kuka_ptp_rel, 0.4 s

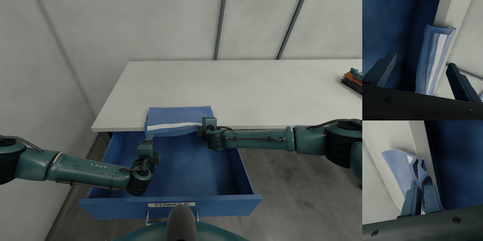R joints 73 27 -107 87 10 -56 10, 622 -107 837, 83 3 -56, -56 0 -83, 7. L joints 67 32 -114 107 -12 -77 24, 518 120 832, 91 1 -41, 41 1 91, 80. Torso joints 400. Base. Head 0 42. Camera 113 0 1334, 74 0 -67, 0 -100 0

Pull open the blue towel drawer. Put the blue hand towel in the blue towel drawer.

R: PTP_REL {A1 0.13, A2 0.05, A3 0.02, A4 0.14, A5 0.15, A6 -0.07, A7 -0.10}
R: GRIP(4.2)
L: PTP_REL {A1 -1.47, A2 -2.24, A3 -0.63, A4 -6.53, A5 -5.19, A6 1.81, A7 3.21}
SET_torso({t1 -1.2})
